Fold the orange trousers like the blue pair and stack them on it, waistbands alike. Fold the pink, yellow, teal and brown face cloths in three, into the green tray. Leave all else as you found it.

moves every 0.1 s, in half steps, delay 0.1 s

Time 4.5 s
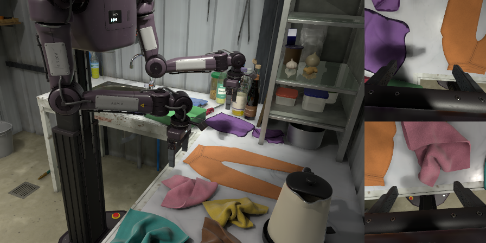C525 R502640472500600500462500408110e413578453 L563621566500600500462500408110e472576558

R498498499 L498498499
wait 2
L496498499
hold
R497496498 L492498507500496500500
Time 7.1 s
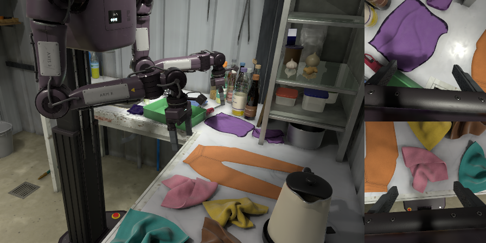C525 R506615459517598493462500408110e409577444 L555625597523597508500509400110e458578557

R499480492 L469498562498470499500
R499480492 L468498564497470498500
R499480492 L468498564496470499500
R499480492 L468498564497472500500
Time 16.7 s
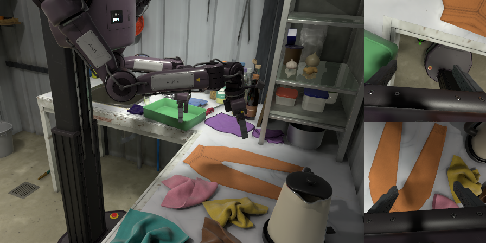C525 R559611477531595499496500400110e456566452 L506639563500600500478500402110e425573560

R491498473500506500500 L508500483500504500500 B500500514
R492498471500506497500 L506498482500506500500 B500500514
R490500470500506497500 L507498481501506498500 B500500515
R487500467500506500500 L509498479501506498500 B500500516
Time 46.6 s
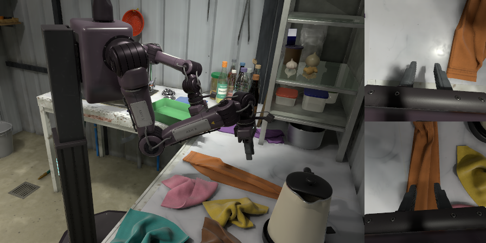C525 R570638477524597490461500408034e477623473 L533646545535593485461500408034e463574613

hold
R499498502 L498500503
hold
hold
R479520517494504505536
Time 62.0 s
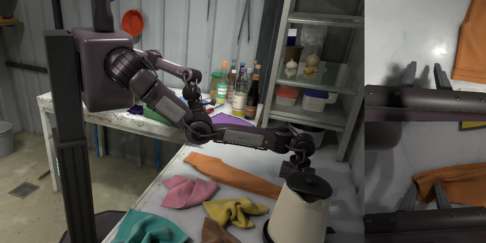C525 R607668458500600500410500543031e517606467 L533655545534593485461499408034e463582613

R492502504500500500497
R490502503
R492502501500498500497
R493502502
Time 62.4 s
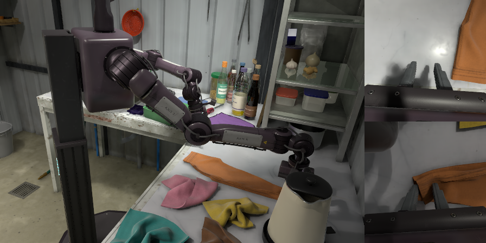C525 R607668458500600500410500543024e517607467 L533655545534593485461499408034e463582613

R494502501500500500497
hold
R496502502500500500497
hold
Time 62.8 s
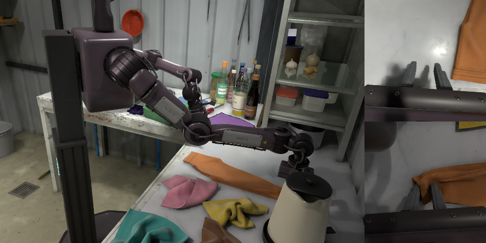C525 R606668458500600500410500543019e517607468 L533655545534593485461499408034e463582613

R497502500498500499497
R496502499498500499490
R493502502500500500492
R493502502500500500495
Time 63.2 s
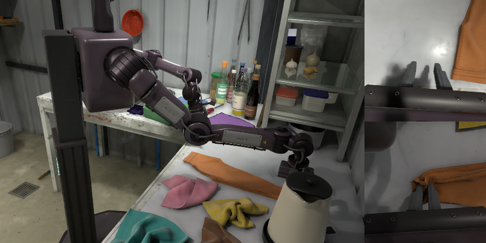C525 R606668458500600500410500543008e516607468 L533655545534593485461499408034e463582613

R492502501
R490502503
hold
R492502501
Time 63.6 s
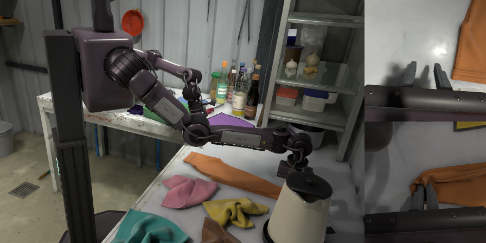C525 R606668459501600500410501543004e515608468 L533655545534593485461499408034e463582613

R493502502500498500490
hold
R494502501
hold
R494500501
R493488502
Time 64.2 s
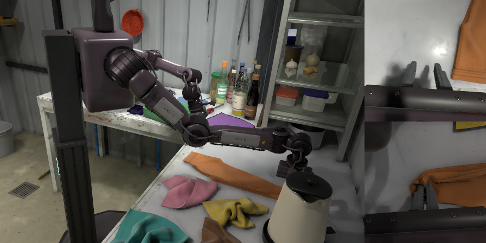C525 R605668459501600500410501543004e515608468 L533655545534593485461499408034e463582613

R491476505
R491466505
R489464504 L496498502
R484464508498502499500
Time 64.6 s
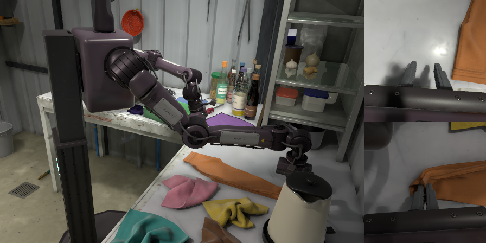C525 R604663460501600500410501543004e514610467 L533655545534593485461499408034e463582613

R479464511498502496500
R475464513498502493500
R473464515498502493500
R473464515496500495500
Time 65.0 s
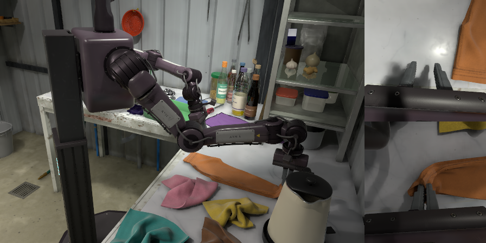C525 R600655462505600498410505544004e508615466 L533655545534593485461499408034e463582613

R473464515496500495500
R471470515496502492500
R465478519497502490500e466526494
R463482519496502489500e464526495
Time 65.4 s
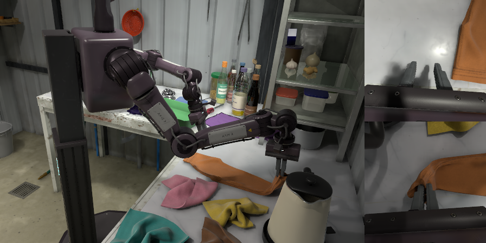C525 R594648465510599495411511544004e501621463 L533655545534593485461499408034e463583613

R463482519496502489500
R464482520497500490500
R464482520497500490500
R464482520495502491500
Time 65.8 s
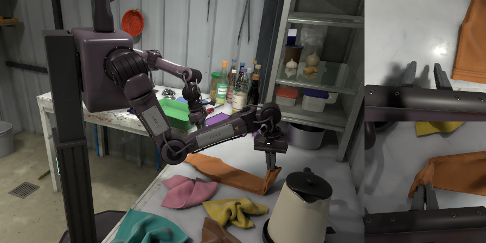C525 R586645470518598493413520545004e493625460 L533655545534593485461499408034e463582613

R464482517495502491500
R476488512498500493500
hold
hold
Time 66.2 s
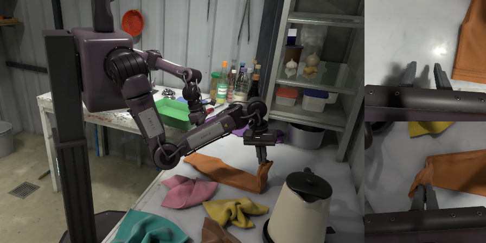C525 R581642473524597490414526545004e489626457 L533655545534593485461499408034e463583613

hold
R496498502
hold
R489500504500500497500
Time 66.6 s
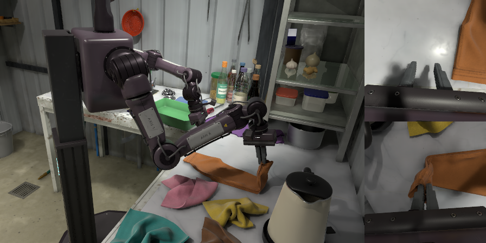C525 R581642473524597490414526545004e489626457 L533655545534593485461499408034e463583613

R472506514498500493500
R458512521495500491500
R454512523495500491500
R456514524496500492500
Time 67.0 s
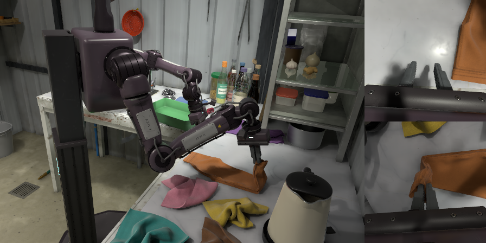C525 R574644476529595488416531544004e482628451 L533655545534593485461499408034e463583613

R456514524496500489500
R459516524
R465520519
R469526517
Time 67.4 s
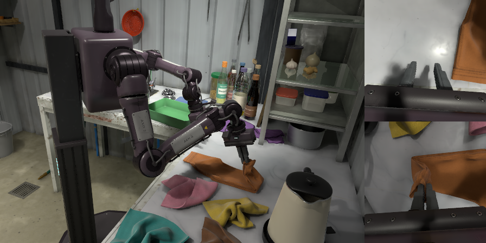C525 R566648481534593486418537543004e475628445 L533655545534593485461499408034e463583613

R472528516500500503500
R473526515
R471526515502500504500
R471526515504500505500
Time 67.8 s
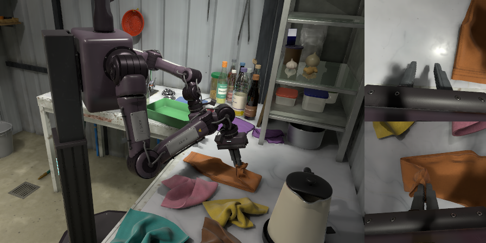C525 R560654484532594486417535544004e471628444 L533655545534593485461499408034e463583613

R476528512505500509500
R479530511506500515500
R479530511507500518500
R483524509505500514500
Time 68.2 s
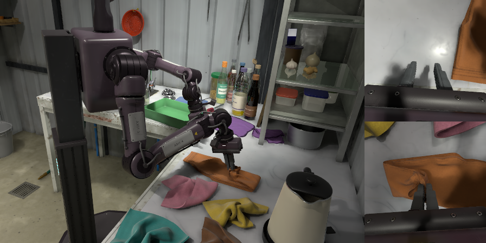C525 R555661487524597490414525545004e468631450 L533655545534593485461499408034e463583613

hold
hold
hold
hold
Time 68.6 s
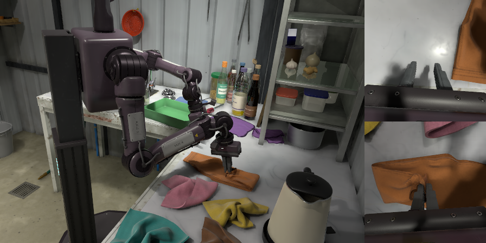C525 R553664488519598492413521545004e467631451 L533655545534593485461499408034e463583613

R497498500500500500516
hold
hold
hold
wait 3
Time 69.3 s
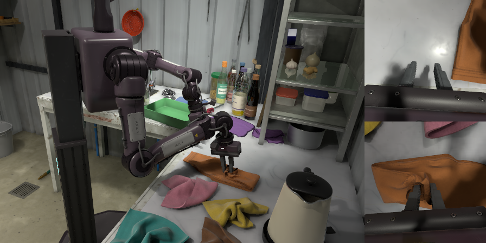C525 R553664488519598492413521545020e467631451 L533655545534593485461499408034e463583613

R494500505502500501500
R488500506502500504500
R486498505502500504500
R485498506502500504500
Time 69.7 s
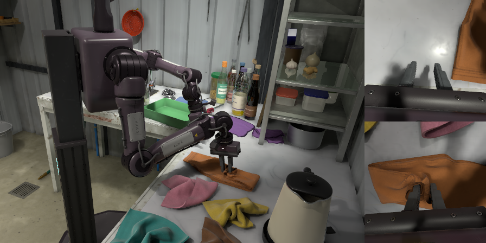C525 R552664489517598493413518546020e467632452 L533655545534593485461499408034e463583613

R483500509
R481500511
R480500510
R479500511
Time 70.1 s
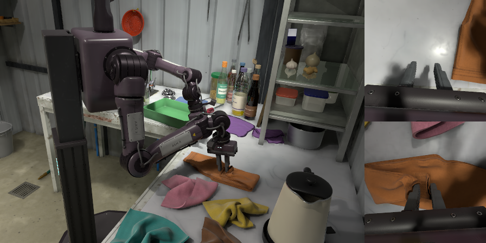C525 R548664491516599493413517546020e465632451 L533655545534593485461499408034e463583613

R479500511
R480500510
R479498511
R480498510
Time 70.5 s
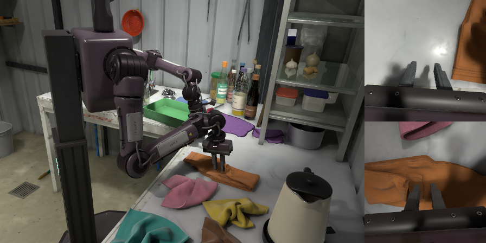C525 R544664493516598493413517546020e464631448 L533655545534593485461499408034e463583613

hold
hold
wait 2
R496496502
R496488502e502492504 L497488500e501490498
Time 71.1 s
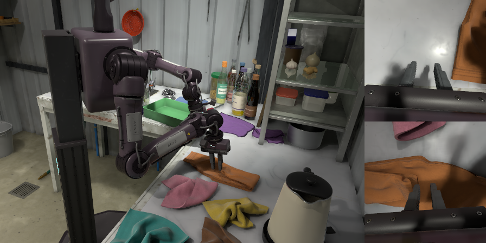C525 R543664493516599493413517546020e463631448 L533655545534593485461499408034e463583613

R497474500e502476504 L497472500e501474498
R497460500e503464502 L497458500e501462498
R497448500e507460501 L497450500e501456498
R497450500e506460502 L497450500e501458498
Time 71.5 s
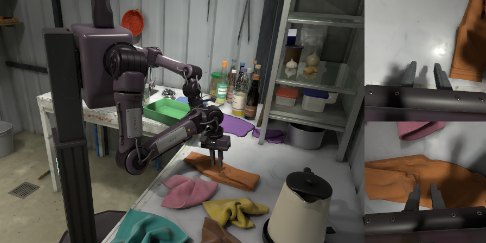C525 R542658494516598493413517546020e464624447 L533648545534593485461499408034e463575613

R497456500e505460504 L497456500e501460498
R497460500e503460502 L497460500e501460498
R499460502e503460502 L499460502e501460498
R499460502e502460504 L499458502e501460498
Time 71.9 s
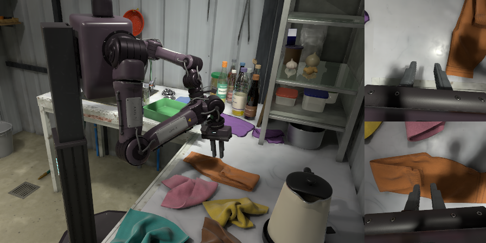C525 R542648494516598493413517546020e464615447 L533638545534593485461499408034e463566613

R497464500e498460506 L497464500e500462497
R497478500e498470506 L497480500e500474497
Re499488504
hold
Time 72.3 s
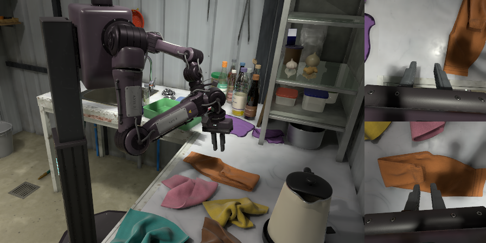C525 R542642494516599493413517546020e463608448 L533632545534593485461499408034e463560613

R498498499 L497498500
hold
hold
R478506518500500500520 L501496544502490501500
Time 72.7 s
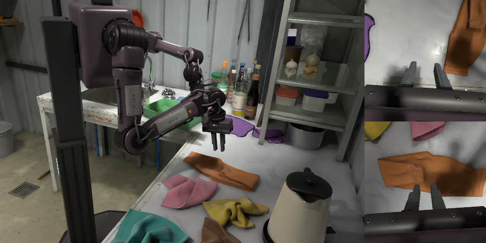C525 R543642493516599493413517546020e463608448 L533632545534593485461499408034e463560613

R462516536500500503500 L507496589502480504500
R457518543 L508496605502476504500
R456518544502500501500 L509498600502478504500
R455518541 L510498599502478507500
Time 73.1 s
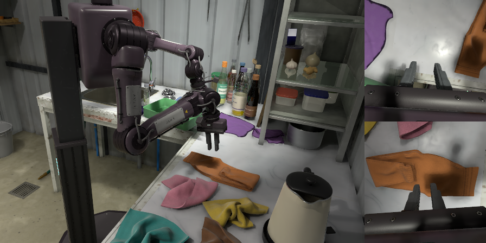C525 R535646501515599493413516546026e462608446 L535632563533594491475500403034e457559620

R458520538502500504500 L508496595502478507500e487482520
R458528538504500508500 L502496570502484504500
R457534540505500509500 L499498544502490504500
R457536540504500511500 L497498533502492504500
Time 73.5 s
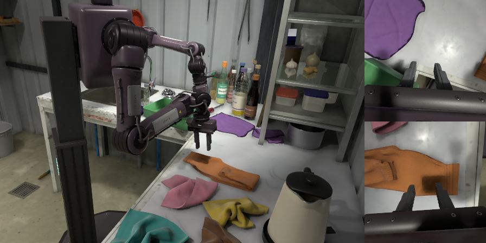C525 R526652510510599496412511546040e460609448 L536632581530595497488500401034e454556624

R458536538504500511500 L496498532502492504500
R459536539504500511500 L494500534499492504500
R462536536504500511500 L494500531499492504500
R476528522 L497500518
